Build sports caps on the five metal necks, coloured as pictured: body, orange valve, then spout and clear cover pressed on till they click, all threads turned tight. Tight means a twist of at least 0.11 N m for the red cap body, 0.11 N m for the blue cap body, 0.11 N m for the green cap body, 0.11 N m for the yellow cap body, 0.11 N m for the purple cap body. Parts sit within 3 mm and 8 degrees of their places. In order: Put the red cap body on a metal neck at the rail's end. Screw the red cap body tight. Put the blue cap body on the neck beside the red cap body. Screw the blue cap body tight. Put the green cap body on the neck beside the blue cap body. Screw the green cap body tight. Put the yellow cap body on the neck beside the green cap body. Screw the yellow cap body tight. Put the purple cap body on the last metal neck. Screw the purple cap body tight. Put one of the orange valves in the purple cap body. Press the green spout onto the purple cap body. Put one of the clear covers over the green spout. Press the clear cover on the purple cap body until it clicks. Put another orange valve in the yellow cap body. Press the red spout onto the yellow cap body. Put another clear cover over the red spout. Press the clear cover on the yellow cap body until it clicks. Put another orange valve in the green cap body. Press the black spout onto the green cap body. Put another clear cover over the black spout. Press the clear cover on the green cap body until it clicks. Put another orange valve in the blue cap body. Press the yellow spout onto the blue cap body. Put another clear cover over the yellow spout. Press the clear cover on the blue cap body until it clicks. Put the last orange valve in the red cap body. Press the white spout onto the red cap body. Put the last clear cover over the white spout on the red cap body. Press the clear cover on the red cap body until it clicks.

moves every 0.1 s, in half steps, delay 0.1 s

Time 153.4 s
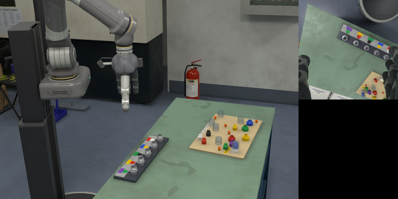C521 R474637610500600500500500600152t500408676i530590678m500590678r470590678e401536668

hold
B500500504
B500500514
B500500529
R503500503 B500500543
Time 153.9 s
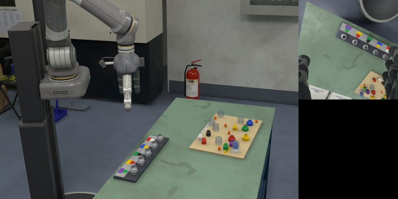C521 R476637612500600500498500600152t500408676i530590678m500590678r470590678e402536668

B500500554
B500500562
B500500569
B500500572
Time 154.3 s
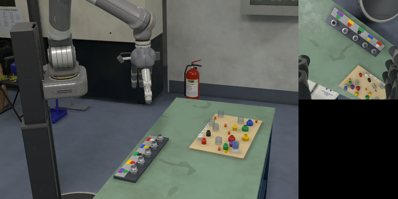C521 R493637631500600500481500598152t500408676i530590678m500590678r470590678e408536673

R500498502 B500500572
B500500570
B500500565
B500500557
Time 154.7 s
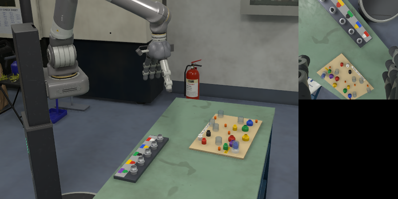C521 R508637658500600500460500592152t500408676i530590678m500590678r470590678e416536681

B500500546
R498500498 B500500534
B500500520
B502500507
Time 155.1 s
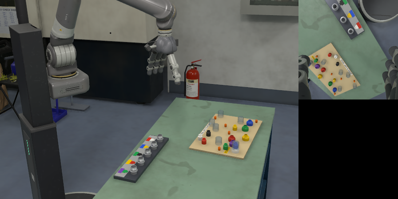C521 R513637675500600500448500586152t500408676i530590678m500590678r470590678e421536687

R501500496 B509500500
B522500499
R504502503 B536500499
B547500500
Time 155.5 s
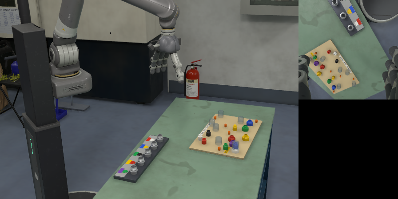C521 R518637679500600500448500585152t500408676i530590678m500590678r470590678e424536689

B555500500
B559500500
B560500499
B558500499
